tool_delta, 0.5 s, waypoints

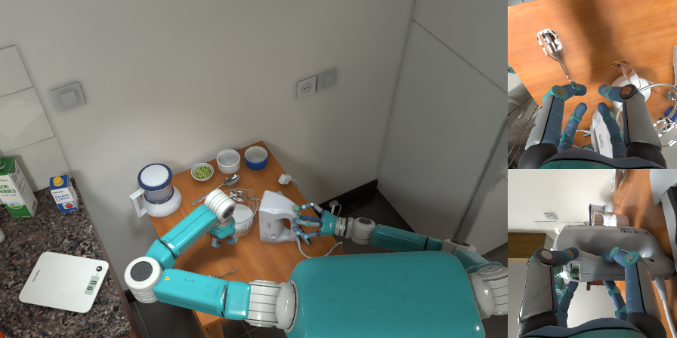R 98 1448 1045, -97 -2 24, -18 72 -67, 54, tips 0 -35 122, 27 0 122, 0 33 122, -41 0 123. L -143 1420 955, -4 99 14, -86 -11 49, 28, tips 0 21 123, 20 0 123, 0 -21 123, -20 0 123. Base. Camera 1561, -2 75 66, 100 3 0

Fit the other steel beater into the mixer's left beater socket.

R501500500499501500485t500531486i459500473m502457474r546500477 L565470546504522471501t500500500i500500500m500500500r500500500
